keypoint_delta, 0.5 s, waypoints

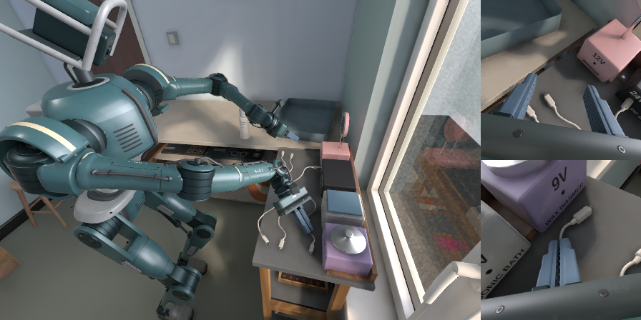R 153 600 428, 42 64 -64, -84 0 -55, 2. L 171 497 830, 69 67 28, 39 -1 -92, 60. Base. Camera 620, -6 59 80, 100 10 0

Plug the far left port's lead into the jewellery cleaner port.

R435495479539501547555501543 L500500500 B500500500
